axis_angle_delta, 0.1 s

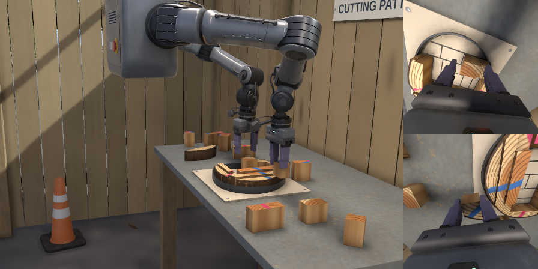R 406 -227 126, 1 0 -100, -10 100 0, 42. L 429 58 101, 0 0 -100, 99 13 0, 63. Base. Camera -337 -1415 520, 36 91 -21, 93 -36 1

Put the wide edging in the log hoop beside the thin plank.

right position: -0.8 3.0 1.7; rotation: -0.01 0.03 1.00 19.0; gripper: 3.5
left position: -1.3 4.9 0.0; rotation: 0.00 0.00 1.00 19.0
